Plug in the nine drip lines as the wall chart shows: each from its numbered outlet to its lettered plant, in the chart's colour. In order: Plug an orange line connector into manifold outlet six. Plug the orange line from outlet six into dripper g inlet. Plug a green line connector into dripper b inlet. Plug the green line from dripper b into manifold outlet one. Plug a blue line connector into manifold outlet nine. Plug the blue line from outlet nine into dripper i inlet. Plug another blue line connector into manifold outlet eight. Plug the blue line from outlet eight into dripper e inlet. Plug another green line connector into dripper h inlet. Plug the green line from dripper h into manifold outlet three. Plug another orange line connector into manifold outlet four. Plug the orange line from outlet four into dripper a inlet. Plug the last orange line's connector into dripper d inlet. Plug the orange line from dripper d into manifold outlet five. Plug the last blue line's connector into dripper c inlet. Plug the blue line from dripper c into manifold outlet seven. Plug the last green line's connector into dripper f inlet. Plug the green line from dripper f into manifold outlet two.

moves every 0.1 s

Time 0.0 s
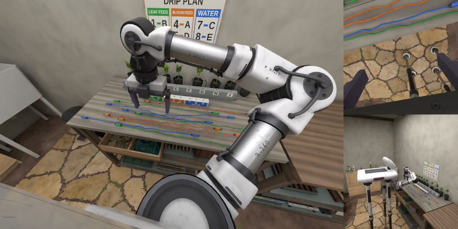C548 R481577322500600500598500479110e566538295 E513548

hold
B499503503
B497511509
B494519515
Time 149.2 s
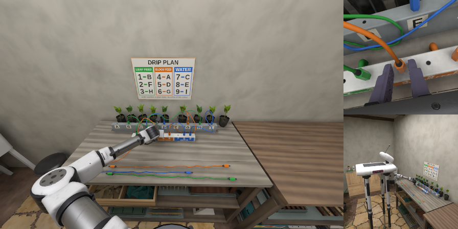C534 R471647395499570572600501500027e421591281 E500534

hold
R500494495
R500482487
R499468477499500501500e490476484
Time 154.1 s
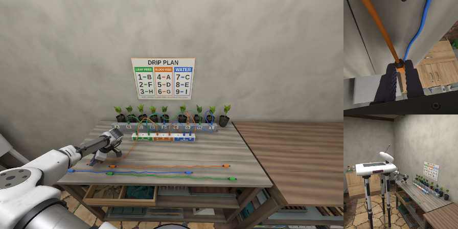C534 R385649337433571478531500405015e416570269 E500534

hold
hold
R500487501
R500473503502499499500e502483496
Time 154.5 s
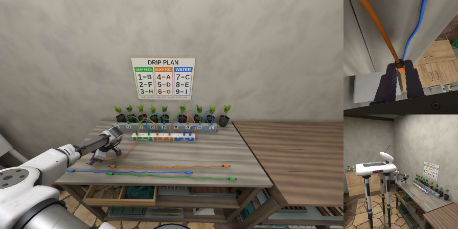C534 R385646337433571478531500405015e416569268 E500534

R501461512509494494500e502481494
R503457524516488488500e501488495
R505458534520484484500e501496500
R505464540522483483500e503499507
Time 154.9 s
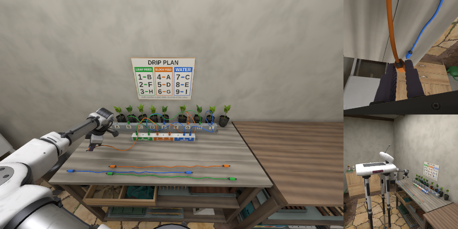C534 R387628348451586487549515414015e417564267 E500534

R506470544523483483500
R506474545523484483500
R505478546523484483500
R505481548523483483500e506509518
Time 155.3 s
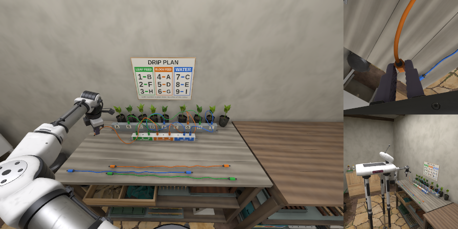C534 R389617368475596509574525437015e419567274 E500534

R504484550523483483500
R504486551523483483500
R504488552523483484500
R504489554523483484500e510513521
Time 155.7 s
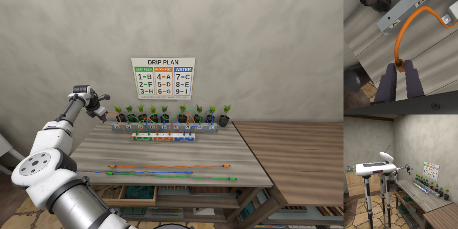C534 R390611390493592537592520467015e423572283 E500534

R504494556523483483500e513514522
R503503557524483484500e512520522
R502523550522484485500e508533513
R502539538520486486500e501540502
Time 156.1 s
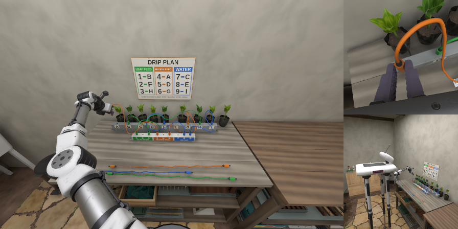C534 R391616412501576565600503495015e428581293 E500534

R501547522513491492500e499537499
R500545510e502527500
R501534503
R500523501
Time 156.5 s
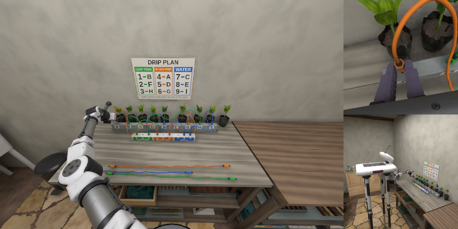C534 R391632416500571571600499500015e428593293 E500534

R500510501
hold
R501500500
hold
hold
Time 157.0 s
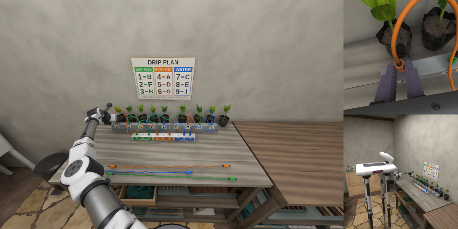C534 R391634416500571571600499500015e429594293 E500534

R499501501500500499500
R497501501501500499500
R498503501
R499505500
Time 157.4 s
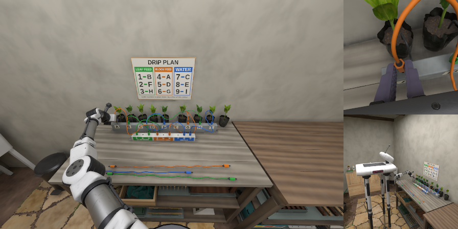C534 R390635417501570571600498500015e429595294 E500534

R500509500
R500511500
R500508500
hold
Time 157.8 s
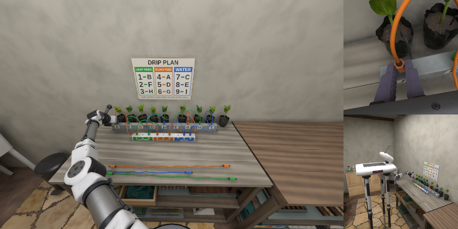C534 R390638417501570572600499500015e430596294 E500534

hold
hold
R500507500
R500511500
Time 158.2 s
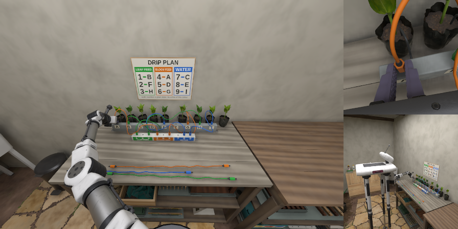C534 R390638417501570572600499500015e430597294 E500534

R500514500
R500516500
hold
hold
R500505500
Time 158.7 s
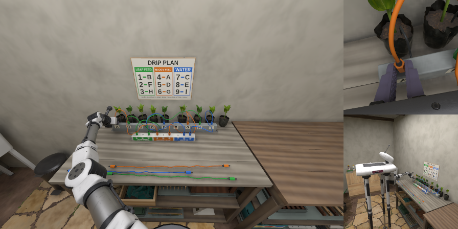C534 R390640417501569573600499500015e429598294 E500534

R500500500
R500499500
hold
hold
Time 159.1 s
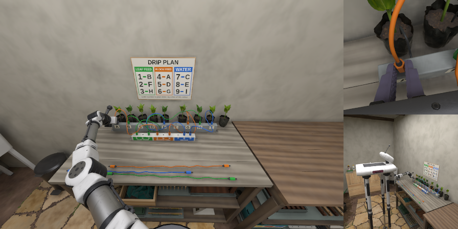C534 R390639417501570571600498500015e430597294 E500534

R500499500
hold
R500498500
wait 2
R500498500500500500512
hold
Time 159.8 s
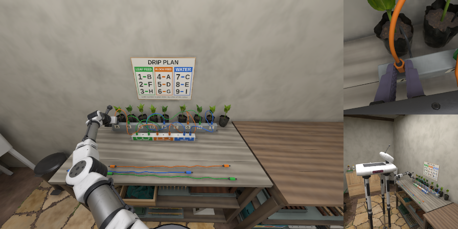C534 R390639417501571571600498500015e430597295 E500534

hold
hold
hold
hold
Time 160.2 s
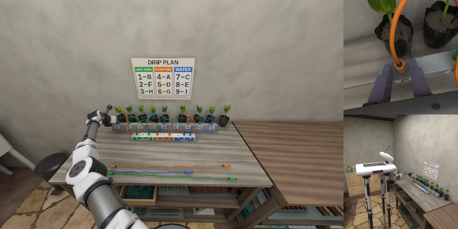C534 R390639417501570571600498500027e430597295 E500534

R500495495
R500483487
R499467476e476487468
R499455466499502501500e473479461
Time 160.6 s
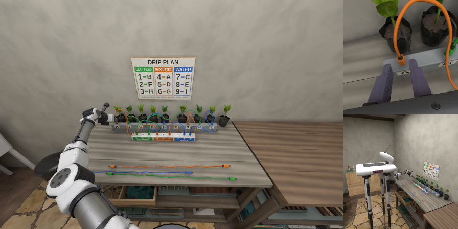C534 R390629409501570571600499500027e424594287 E500534

R501453458494507506500e477473463
R505460454486514514500e484466473
R511475452480519519500e491464478
R517491452479521520500e493468479
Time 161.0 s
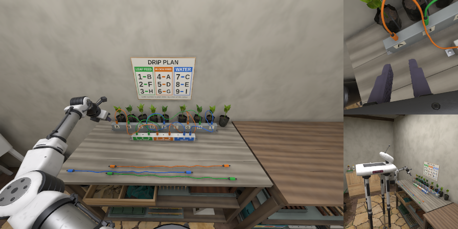C534 R393613390497584555596518478027e417580273 E500534

R521505454478521520500
R522513457478521521500
R522518460479521521500
R521518462479521521500e501478494
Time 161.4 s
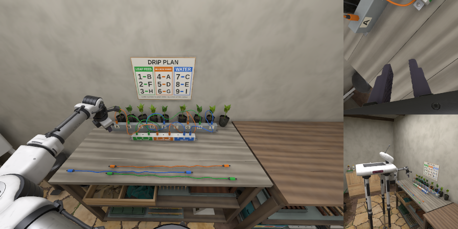C534 R403619372483594530576532443027e415572266 E500534

R521517463478521521500
R521516462478520521500
R521516463478520520500
R520516463478520520500e506479503
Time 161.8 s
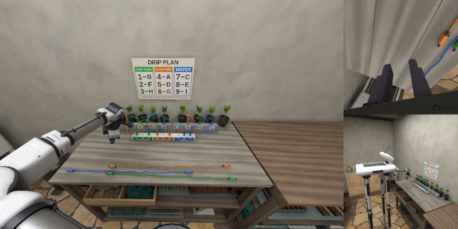C534 R412626356460591508544528415027e416563264 E500534

R521517462479521521500e508479507
R523518461479521521500e508483509
R522523465480519519500e509490516
R517530472482517517500
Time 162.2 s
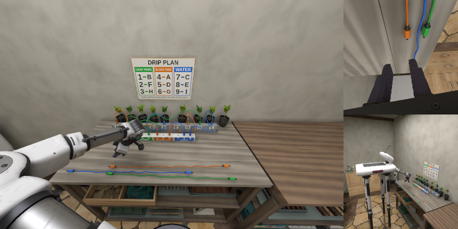C534 R422636341435576499511508401027e419556268 E500534

R511533482487512512500
R506529492494505506500
R502520498
hold
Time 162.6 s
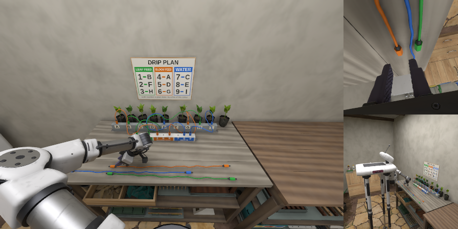C534 R424647338429570498503500400027e421561275 E500534

R500502500
hold
hold
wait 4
R492503501500501500500
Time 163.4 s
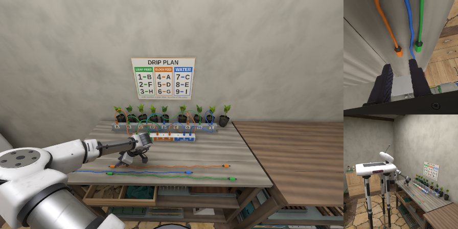C534 R424647338429571498503500400027e421561275 E500534

R483507502
R478513502500501499500
R477518502e496506495
R483520502500501500500
